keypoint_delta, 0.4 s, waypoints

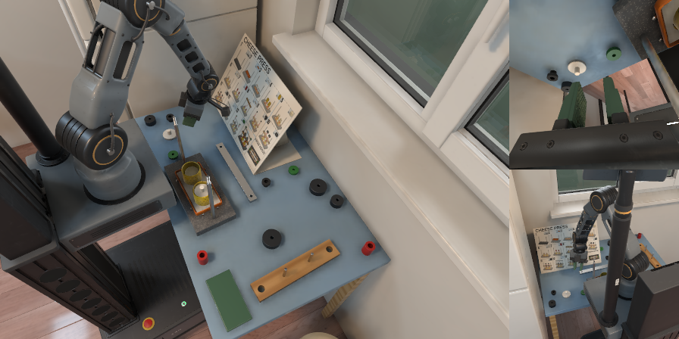R -191 814 793, -34 94 0, -1 0 -100, 26. Base. Camera 965, 2 81 59, 100 -3 0

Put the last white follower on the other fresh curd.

R430548547502501501502501501 B500500500
